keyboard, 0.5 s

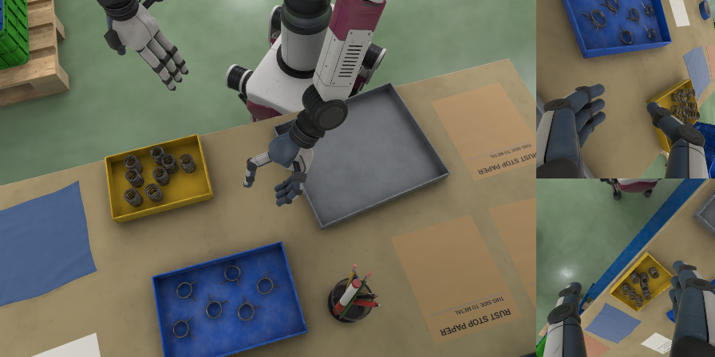R -278 691 559, 0 100 0, 87 0 -50, 126, tips 0 -75 145, 23 74 147, 0 74 147, -23 74 147. L -37 844 332, -51 76 -41, -86 -48 17, 61, tips 0 40 145, 23 -38 147, 0 -38 147, -23 -37 147. Camera 1764, -3 92 39, 100 4 0

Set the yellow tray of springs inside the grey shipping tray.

L> a99 f4 w52 i17 q7 j4 x27 thumb 0 -9 0 index 0 10 0 middle 0 10 0 ring 0 9 0
